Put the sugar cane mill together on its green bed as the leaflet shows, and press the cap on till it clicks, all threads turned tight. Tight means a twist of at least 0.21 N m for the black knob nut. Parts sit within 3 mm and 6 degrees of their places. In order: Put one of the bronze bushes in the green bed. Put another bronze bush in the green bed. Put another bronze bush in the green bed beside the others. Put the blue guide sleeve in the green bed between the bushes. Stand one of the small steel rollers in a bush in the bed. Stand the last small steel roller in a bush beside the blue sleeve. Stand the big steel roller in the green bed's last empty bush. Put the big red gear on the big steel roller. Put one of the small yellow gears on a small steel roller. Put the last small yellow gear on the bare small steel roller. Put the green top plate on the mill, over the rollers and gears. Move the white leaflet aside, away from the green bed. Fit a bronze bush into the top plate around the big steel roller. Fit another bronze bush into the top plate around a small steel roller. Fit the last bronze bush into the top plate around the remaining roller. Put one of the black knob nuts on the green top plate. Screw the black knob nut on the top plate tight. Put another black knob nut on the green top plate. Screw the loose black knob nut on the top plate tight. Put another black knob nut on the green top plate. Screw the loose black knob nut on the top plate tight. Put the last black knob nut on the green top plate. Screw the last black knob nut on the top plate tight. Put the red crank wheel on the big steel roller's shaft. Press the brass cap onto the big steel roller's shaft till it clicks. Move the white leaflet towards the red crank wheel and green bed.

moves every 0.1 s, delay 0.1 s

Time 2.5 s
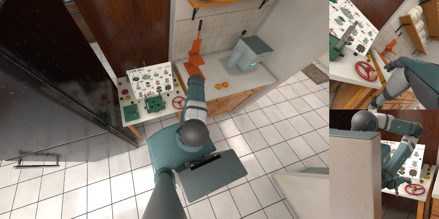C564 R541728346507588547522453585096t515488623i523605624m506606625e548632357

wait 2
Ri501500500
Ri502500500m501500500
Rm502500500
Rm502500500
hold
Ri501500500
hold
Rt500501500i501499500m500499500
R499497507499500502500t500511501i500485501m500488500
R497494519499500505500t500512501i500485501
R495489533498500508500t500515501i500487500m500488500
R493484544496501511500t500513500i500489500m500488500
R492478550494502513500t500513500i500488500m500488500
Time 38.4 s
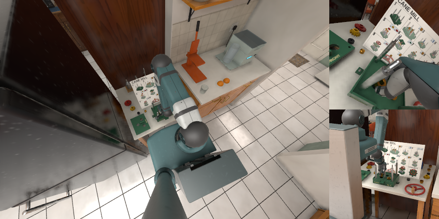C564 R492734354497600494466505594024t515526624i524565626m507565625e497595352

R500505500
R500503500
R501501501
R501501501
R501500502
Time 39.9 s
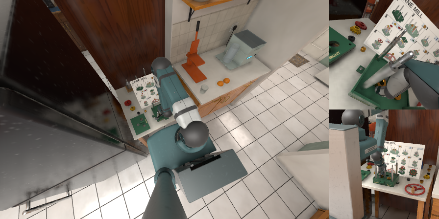C564 R492738354497600494466505594024t516526624i524564626m507565625e497599353

hold
hold
Rt501508498i499495498m500497499
Rt500501500i500499500m500499500
Rt500498500i500502500m500502500
Rt500496500i500504500m500504500
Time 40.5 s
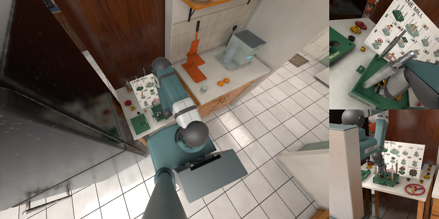C564 R491738354497600494466505594025t515525624i524565625m507565625e497599353

Rt500491500i500513500m500511500
Rt500491500m500510500
Rt500496500i500507500
Rm500502500
Rt500502500
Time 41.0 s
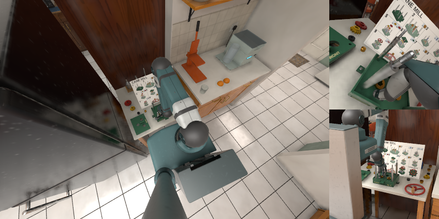C564 R491738354497600494466505594046t515515624i524577626m507576625e497599353

Rm499500500
R500494500
R500482500
R500467500
R501455500
R505449503500502500500
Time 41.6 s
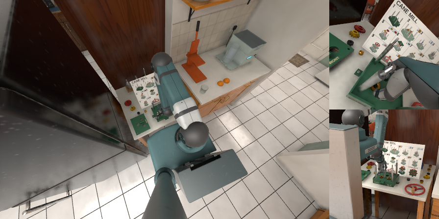C564 R492729354497600494466505594044t515517624i524577626m506576625e498592352

R510449507501504500500
R519455514502507500500
R529464521504510500500
R536471527503512500500
R537474531500513500500
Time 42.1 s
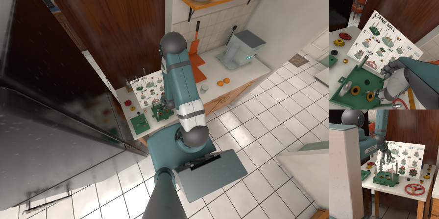C564 R502705363496600498479501598044t515517624i524577626m506576625e512564344

R536484534498513499500
R535501536495512499500
R534518537495511499500
R532529536496510499500
R531534534497508500500
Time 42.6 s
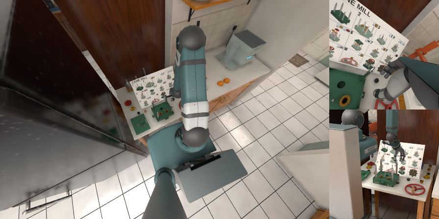C564 R517705379495600493498507600044t515517624i524577626m506576625e524562344

R530534533497507499500
R530533532498506499500
R530532533499505499500
R531531534499504498500
R532529535499503498500
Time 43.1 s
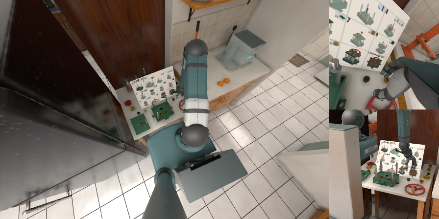C564 R532723396496599489510512599044t515517624i524577626m506576625e534579354

R531527533500502497500
R528525530500500497500
R524522525
R518519520500500498500
R512515513
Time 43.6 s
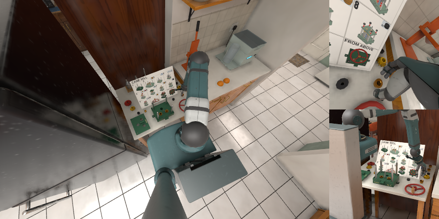C564 R546736411499599487512513598044t515517624i524577626m506576625e542596359

R506510505
R502505501
R501502500
hold
hold
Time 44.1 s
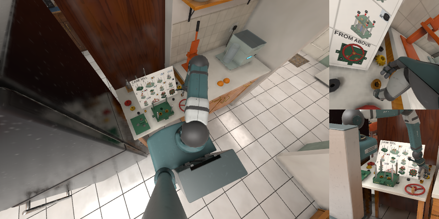C564 R548740413500599487513513598044t515517624i524577626m506576625e544602360

hold
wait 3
R500506500
R500513500
R500515499
R501513500
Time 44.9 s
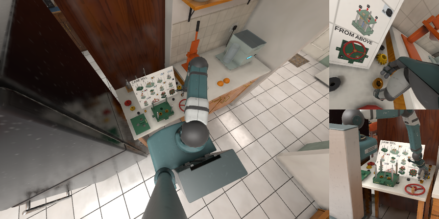C564 R548743413500599487513513598044t515517624i524577626m506576625e544604360

R501510499
R500506500
hold
R500501500
hold
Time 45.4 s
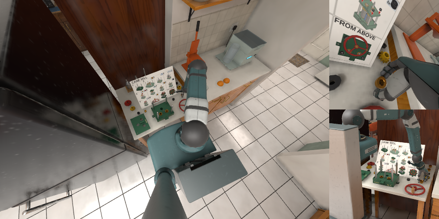C564 R549747413500599487513513598044t515517624i524577626m506576625e544608360

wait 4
Rt500505500i500494500m500495500
hold
Ri500494500
Rt500504500i500494500m501495500
Rt500504500i500494500m501495500
Ri500494500m500495500
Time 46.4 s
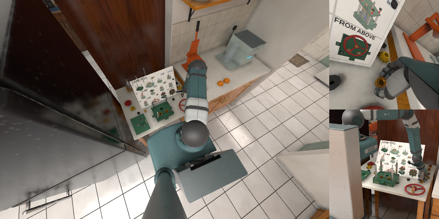C564 R549747413500599487513513598031t515523624i524568626m506570625e544608360

Rt500501500m500495500
Rt500499500i500499499m500495500
Rt500502500i499497499m500499500
Rt500509498i499495499m500499499
Rt501516497i499492499m499497498
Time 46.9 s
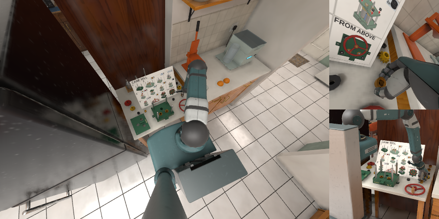C564 R549747413500599487513513598028t515522625i524565625m507565626e544608360

Rt501519495i499491498m499494497
Rt502517496
Rt502517496i498490497m500492497
R499494499t502516496
R498482498t502511498i499492498m500495499
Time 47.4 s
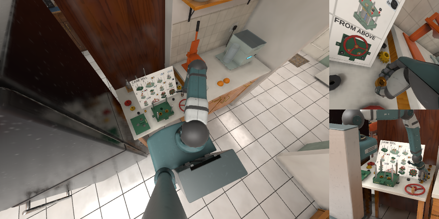C564 R549747413500599487513513598025t515525624i524565626m506566625e544608360

R492471493
R482464484500498501500
R473463476500497501500t502514497m500494498
R469463473500496501500t502516496i498491497m500493497
R468464472499496501500t502517495
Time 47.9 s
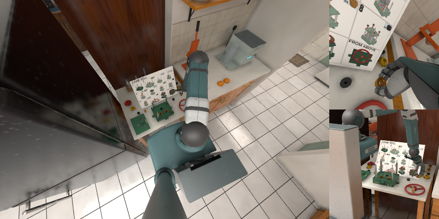C564 R542733407499599488510512599025t515525625i524564626m506565625e540593358

R469464472499496501500
R471463472499496501500
R472461473499496501500i499490497
R472460474498495501500
R470460474498494501500
